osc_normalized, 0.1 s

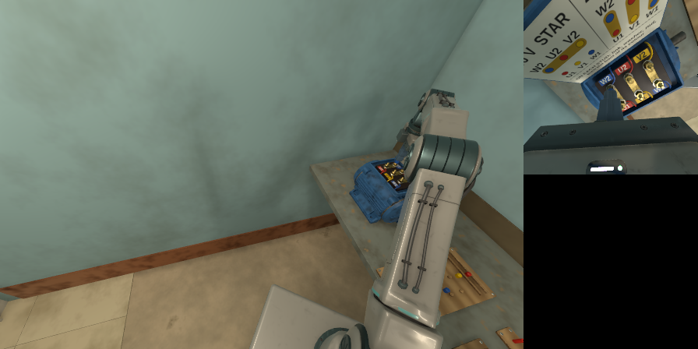R 735 -83 233, 3 -1 -100, -99 -11 -3, 0. Base. Camera -7 181 751, 64 26 -72, 38 -92 0

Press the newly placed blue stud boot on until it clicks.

[0.000, 0.000, 0.043, 0.000, 0.000, 0.000, 1.00, 0.000, 0.000, 0.000]
